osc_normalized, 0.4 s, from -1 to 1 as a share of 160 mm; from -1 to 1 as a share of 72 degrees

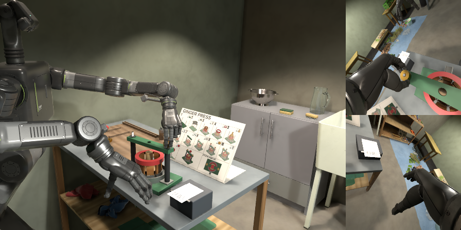R 402 -404 990, 0 0 -100, 99 -17 0, 96, tips 15 -12 123, 21 106 124, 4 106 125, -13 107 122, -28 104 102. L 555 -58 1004, -1 0 -100, -4 100 0, 26, tips 15 -25 124, 24 -66 125, 7 -66 125, -10 -41 57, -21 -41 52. Base. Camera 435 -1117 1434, 13 95 -28, 99 -13 1

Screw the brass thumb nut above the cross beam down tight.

[0.000, -0.002, -0.001, 0.000, 0.000, 0.000, -1.00, 0.000, 0.000, 0.000, 0.000, 0.000, 0.000, 0.000, 0.000, 0.000, 0.000, 0.000, 0.000, 0.000, 0.000, 0.000, 0.002, -0.003, 0.004, -0.001, -0.005, -0.206, 0.78, -0.003, -0.015, -0.006, 0.000, 0.000, 0.000, 0.000, 0.000, 0.000, -0.006, -0.005, -0.002, 0.000, 0.000, 0.000, 0.000, 0.000, 0.000]
